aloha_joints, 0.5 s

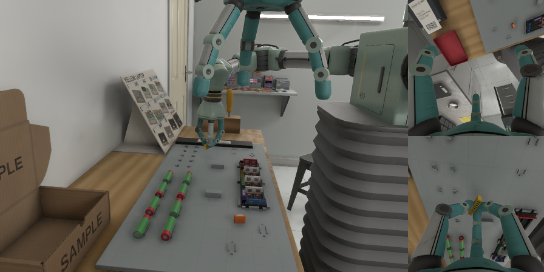R joints 89 35 -98 97 -124 98 58, 524 -178 63, 4 -2 -100, -90 42 -4, 5, tips 0 -13 146, 6 6 143, -6 7 143. L joints 136 64 -112 95 -121 138 -102, 424 424 335, 0 0 -100, 17 -99 0, 142, tips 0 82 147, 71 -41 147, -71 -41 147. Torso joints 387. Base. Camera 450 828 376, 9 -96 -27, -99 -10 3
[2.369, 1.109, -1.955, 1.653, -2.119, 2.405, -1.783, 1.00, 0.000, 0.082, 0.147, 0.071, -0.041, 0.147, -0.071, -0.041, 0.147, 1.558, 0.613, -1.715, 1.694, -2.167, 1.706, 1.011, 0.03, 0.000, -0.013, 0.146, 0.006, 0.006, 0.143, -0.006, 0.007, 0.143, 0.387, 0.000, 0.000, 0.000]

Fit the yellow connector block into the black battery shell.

[2.369, 1.109, -1.955, 1.653, -2.119, 2.405, -1.784, 1.00, 0.000, 0.082, 0.147, 0.071, -0.041, 0.147, -0.071, -0.041, 0.147, 1.594, 0.441, -1.741, 1.788, -2.114, 1.811, 0.986, 0.00, 0.000, -0.002, 0.141, 0.000, 0.000, 0.139, 0.001, 0.000, 0.139, 0.387, 0.000, 0.000, 0.000]
